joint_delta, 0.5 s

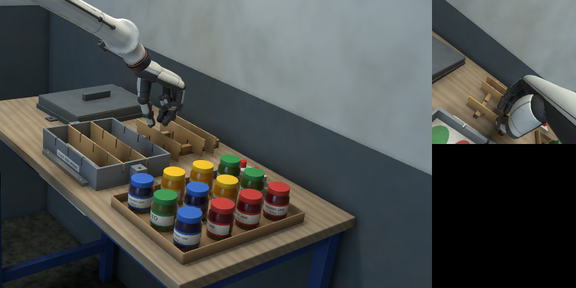R joints -7 13 104 4 26 -20, 701 112 97, 6 1 -100, 97 21 6, 17, tips 21 47 176, 33 86 178, 9 86 178, -14 57 93, -30 56 84. Torso joints 401. Base. Camera 9 -1335 690, 49 79 -38, 87 -48 12

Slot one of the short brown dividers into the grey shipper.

R503511488515498485500t500500500i500500500m500500500r500500500l500500500 B500500500
